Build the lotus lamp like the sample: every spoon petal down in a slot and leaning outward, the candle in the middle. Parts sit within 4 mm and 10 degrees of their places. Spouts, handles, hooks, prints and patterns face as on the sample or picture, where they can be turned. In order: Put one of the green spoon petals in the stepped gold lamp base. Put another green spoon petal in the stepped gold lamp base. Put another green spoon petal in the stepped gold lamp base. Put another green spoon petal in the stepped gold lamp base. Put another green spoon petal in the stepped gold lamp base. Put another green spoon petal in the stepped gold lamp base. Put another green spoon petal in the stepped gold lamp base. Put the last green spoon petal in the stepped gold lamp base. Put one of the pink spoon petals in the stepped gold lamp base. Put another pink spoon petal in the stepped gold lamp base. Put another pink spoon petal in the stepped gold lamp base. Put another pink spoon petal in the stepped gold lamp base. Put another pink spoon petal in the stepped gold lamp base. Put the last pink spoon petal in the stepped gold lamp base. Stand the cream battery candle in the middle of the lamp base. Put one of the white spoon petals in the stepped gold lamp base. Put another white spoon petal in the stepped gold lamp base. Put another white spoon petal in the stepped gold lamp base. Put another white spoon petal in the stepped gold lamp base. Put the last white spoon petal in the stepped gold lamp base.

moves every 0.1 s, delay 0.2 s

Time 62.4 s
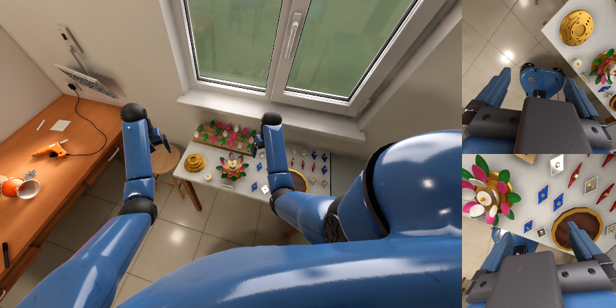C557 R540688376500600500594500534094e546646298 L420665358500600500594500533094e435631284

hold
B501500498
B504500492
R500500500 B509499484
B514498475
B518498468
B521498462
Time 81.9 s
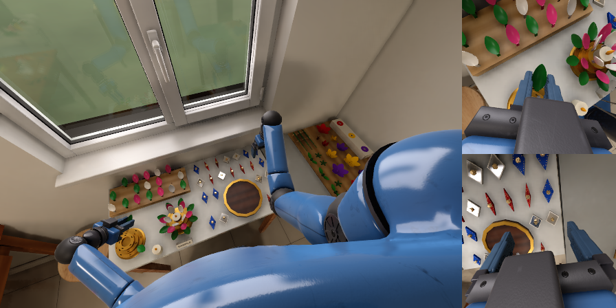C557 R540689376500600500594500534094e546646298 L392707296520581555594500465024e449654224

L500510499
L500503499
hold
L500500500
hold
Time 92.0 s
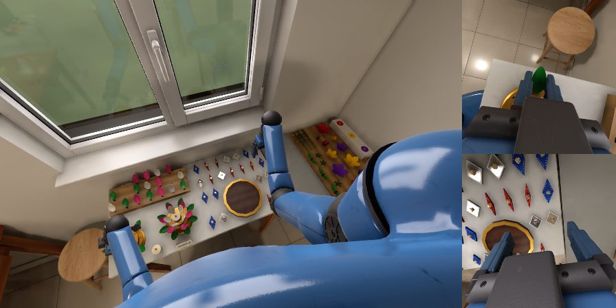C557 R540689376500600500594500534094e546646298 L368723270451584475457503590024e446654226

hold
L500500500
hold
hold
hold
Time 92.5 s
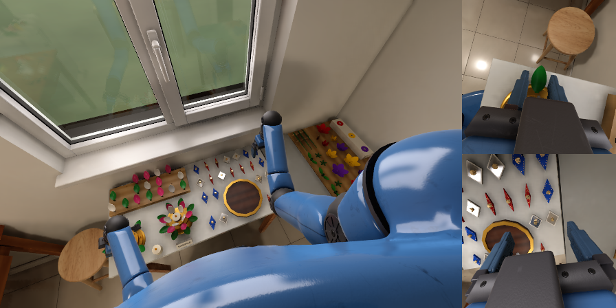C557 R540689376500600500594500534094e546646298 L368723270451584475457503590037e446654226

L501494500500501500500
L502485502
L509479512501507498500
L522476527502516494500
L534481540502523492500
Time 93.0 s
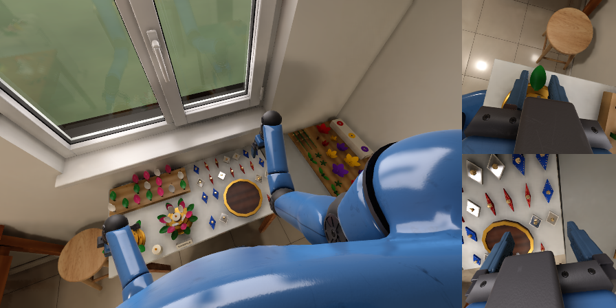C557 R540689376500600500594500534094e546646298 L370718273451584478462503592037e448654224

L540491548502528491500
L543497551501530489500
L544498552500530489500
L545498552499531489500
L546499550498531488500
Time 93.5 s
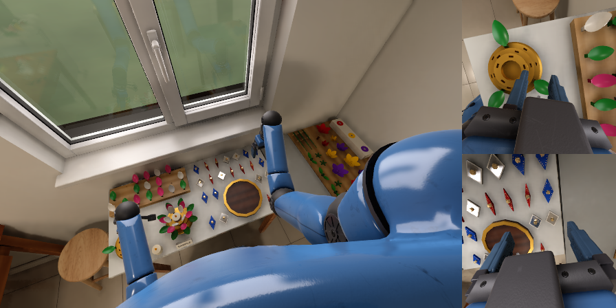C557 R540689376500600500594500534094e545646298 L391712298462592502513503599037e447654224

L546499549497530489500
L546498549496530490500
L546497549494531490500
L545497548493531491500
L544497547492530492500
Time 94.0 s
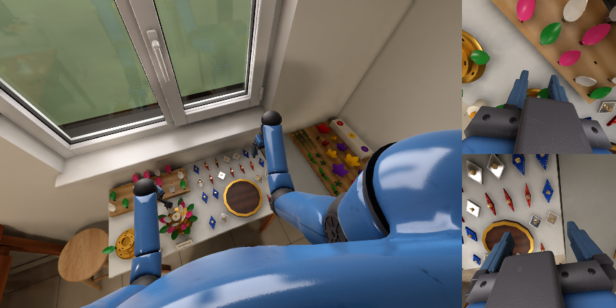C557 R540689376500600500594500534094e546646298 L417711325485598510566502575037e443652241

L543497545492529493500
L535499536493523494500
L523502523495515496500
L512503512498508498500
hold
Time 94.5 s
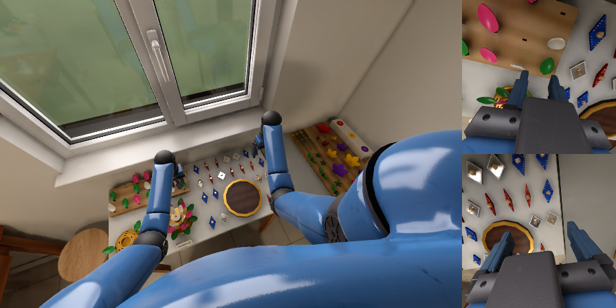C557 R540689376500600500594500534094e545646298 L436711346499600500593501537037e443644266

hold
hold
L500499500500500500500
L500503500
L500510501
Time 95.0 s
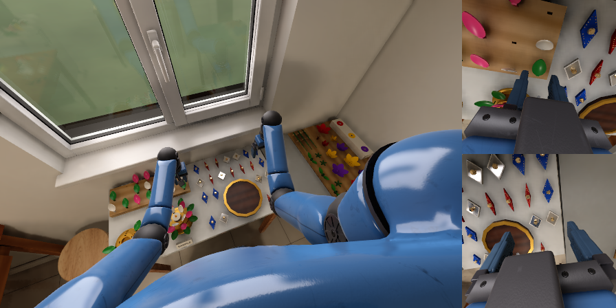C557 R540689376500600500594500534094e546646298 L437711347500600500594500535037e443643268

L499516501500500501500
L499520500
L500521499500500500497
L500517499
L500511500
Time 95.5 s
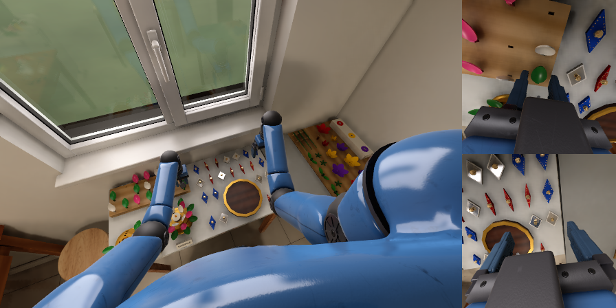C557 R540689376500600500594500534094e546646298 L437720347499600499594501535037e443642270

L500504500500500500497
L500500500
L500500500500500501497
hold
L500500499500500500497
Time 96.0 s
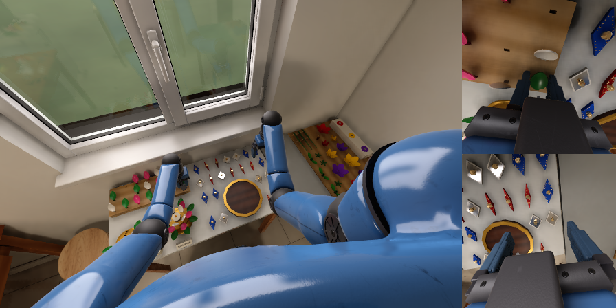C557 R540689376500600500594500534094e546646298 L437723347499600499594501535029e443641272

hold
L500500499500500500497
hold
hold
L500497500500500500497
L500494500
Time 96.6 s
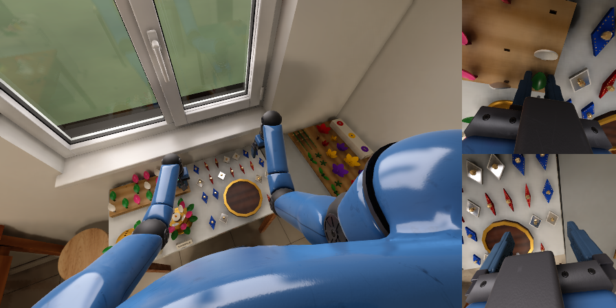C557 R540689376500600500594500534094e546646298 L437723347499600500594501535025e443641271

L500490501
L500486501
L499476499500501500500
L497466495500504500500
L490465482500512500500
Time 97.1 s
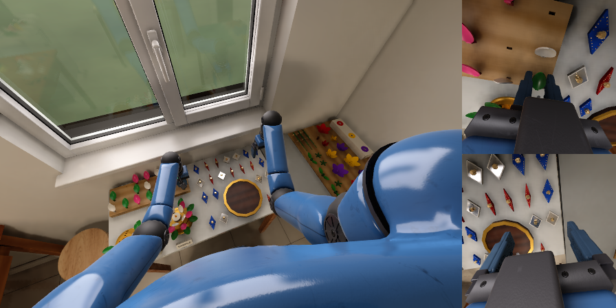C557 R540689376500600500594500534094e546646298 L437717348499600500594501534024e443643269

L482470469500521500500
L476483459501528500500
L473494454501532499500
L472500451501534499500
L472501452501534500500
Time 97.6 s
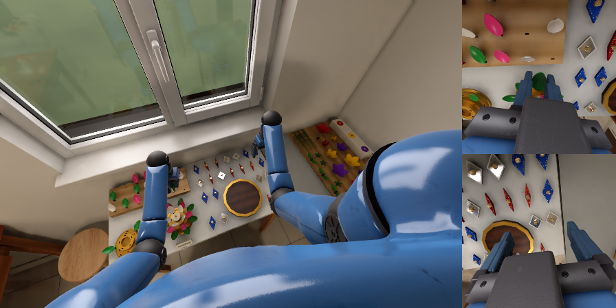C557 R540689376500600500594500534094e545646298 L429703333499600502600501499024e442650251

L473501452501534500500
L473500453501534499500
L473500452500533499500
L473502452500533499500
L474507454500532499500
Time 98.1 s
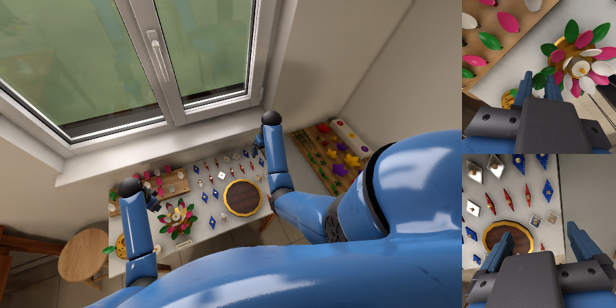C557 R540689376500600500594500534094e546646298 L414703306503600504579500439024e444654230

L477513459500529499500
L485524473500519500500
L493532488500508501500
L498528497
L500517500500501500500
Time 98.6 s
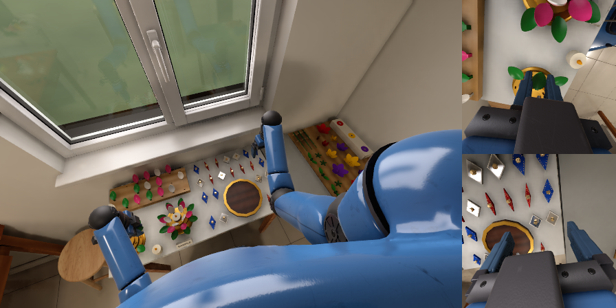C557 R540689376500600500594500534094e546646298 L403711286507600502542499409024e449654223

L500508500
hold
hold
hold
L500503500500499501500
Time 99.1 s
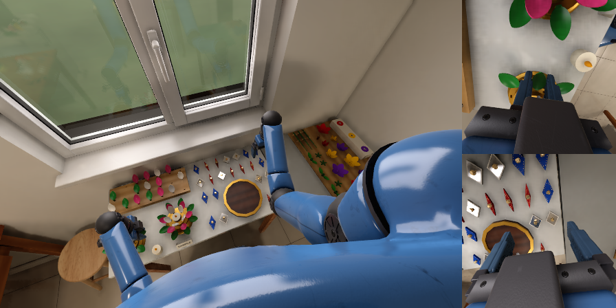C557 R540689376500600500594500534094e546646298 L402718286507600502540499409024e449654222

L499507501501499502500
L499509500
L500509499
L500508500
L500506500
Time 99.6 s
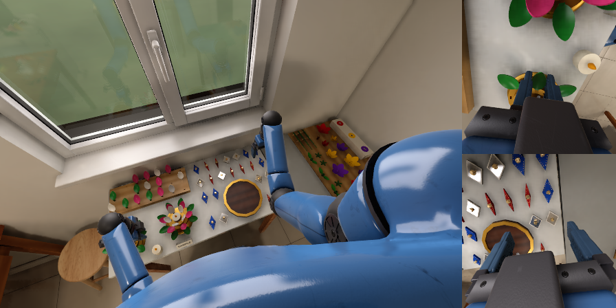C557 R540689376500600500594500534094e546646298 L402721286505600503541501409024e449654222

L500503500
L500501500
hold
hold
L500500500500499500513
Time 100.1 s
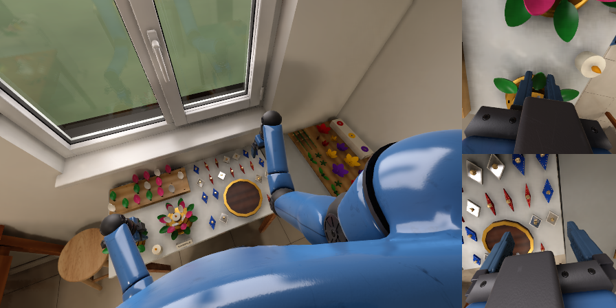C557 R540689376500600500594500534094e546646298 L402723286505600503541501409024e449654222

hold
hold
hold
hold
hold
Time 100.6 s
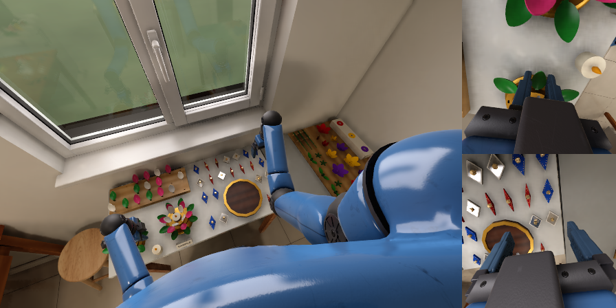C557 R540689376500600500594500534094e546646298 L402723286505600503542501409037e449654222

L500498500
L500489501500499500500
L498480505501496500500
L492476520501485498500
L486477535502474496500
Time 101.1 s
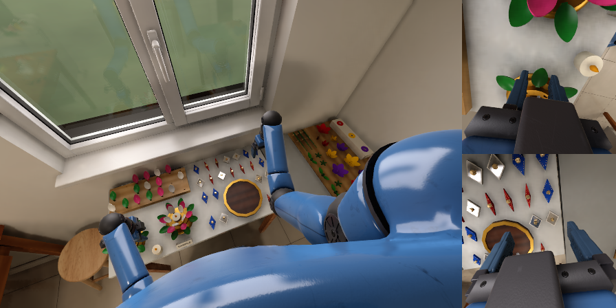C557 R540689376500600500594500534094e546646298 L402719287505600504545501410037e449654222

L482485544503467496500
L480493547503464496500
L480496548504464497500
L480496547505464498500
L480496547506463498500
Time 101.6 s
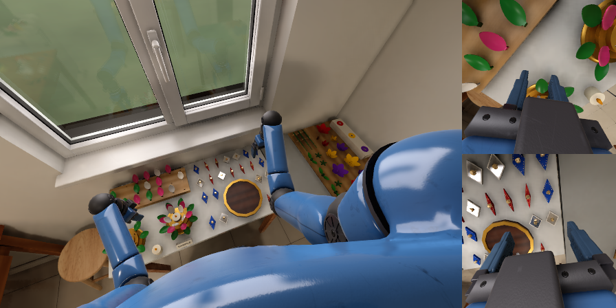C557 R540689376500600500594500534094e546646298 L393712308507599512584501446037e439653235

L479495547506464499500
L479496547505464499500
L479497544505465500500
L484500533504474501500
L490502521503483501500
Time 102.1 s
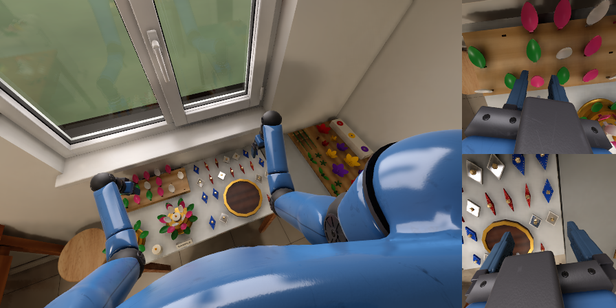C557 R540689376500600500594500534094e546646298 L381710334497597523599500513037e428648252

L495502510502491501500
L499500502
hold
hold
L500507499
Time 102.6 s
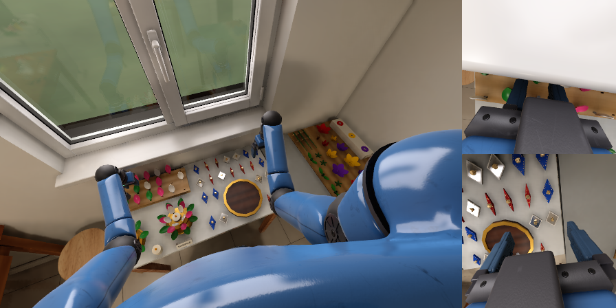C557 R540689376500600500594500534094e546646298 L377711342490596525594500535037e425644260

L500514500
L500519500499501500500
L500521500499501500497
L500520499
L500515499
